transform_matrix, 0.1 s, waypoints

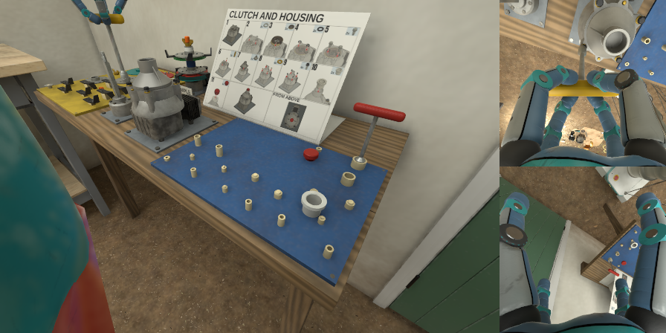R 382 -248 1301, 0 0 -100, 0 100 0, 126, tips 0 -73 123, 72 0 123, 0 72 123, -72 0 123. L 282 642 1060, 0 1 -100, 96 -30 -1, 18, tips 0 15 122, 16 0 122, 0 -16 122, -16 0 122. Base. Head 47 37. Camera 135 64 1089, 54 58 -61, 73 -68 0
right matrix: -1.000 0.000 -0.001 0.382 0.000 1.000 0.000 -0.248 0.001 0.000 -1.000 1.301; gripper: 0.126; thumb: 0.000 -0.073 0.123; index: 0.072 0.000 0.123; middle: 0.000 0.072 0.123; ring: -0.072 0.000 0.123
left matrix: 0.296 0.955 -0.003 0.282 0.955 -0.296 0.010 0.642 0.009 -0.006 -1.000 1.060; gripper: 0.018; thumb: 0.000 0.015 0.122; index: 0.016 0.000 0.122; middle: 0.000 -0.016 0.122; ring: -0.016 0.000 0.122
base: 0.000 0.000 0.000
head: 0.823 0.653

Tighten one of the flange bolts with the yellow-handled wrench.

right matrix: -1.000 0.000 -0.001 0.383 0.000 1.000 0.000 -0.249 0.001 0.000 -1.000 1.301
left matrix: -0.586 0.810 0.002 0.283 0.810 0.586 0.011 0.641 0.007 0.008 -1.000 1.061; gripper: 0.004; thumb: 0.000 -0.002 0.112; index: -0.007 0.007 0.108; middle: -0.002 0.005 0.110; ring: 0.008 0.007 0.107
base: -0.001 0.000 0.000
head: 0.808 0.642
